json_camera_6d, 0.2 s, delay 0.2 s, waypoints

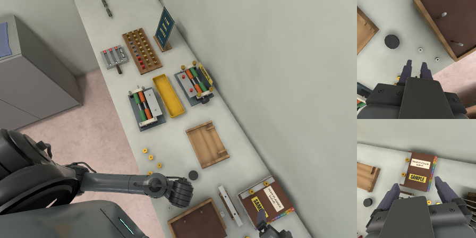R 338 373 607, 38 -10 92, 75 62 -24, 94. L 7 309 736, 0 36 93, -44 84 -32, 26. Base. Head 42 69. Camera 902, 0 -36 -93
{"right": {"position": [0.338, 0.373, 0.607], "rotation": [0.543, -0.780, -0.311, 0.748, 0.618, -0.243], "gripper": 0.094}, "left": {"position": [0.007, 0.309, 0.736], "rotation": [0.896, 0.417, -0.156, -0.445, 0.836, -0.321], "gripper": 0.026}, "base": [0.000, 0.000, 0.000], "head": [0.725, 1.200]}

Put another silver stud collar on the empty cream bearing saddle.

{"right": {"position": [0.337, 0.373, 0.608], "rotation": [0.543, -0.780, -0.311, 0.748, 0.618, -0.242], "gripper": 0.094}, "left": {"position": [0.017, 0.339, 0.770], "rotation": [0.888, 0.430, -0.164, -0.460, 0.827, -0.322], "gripper": 0.026}, "base": [0.000, 0.000, -0.001], "head": [0.724, 1.200]}
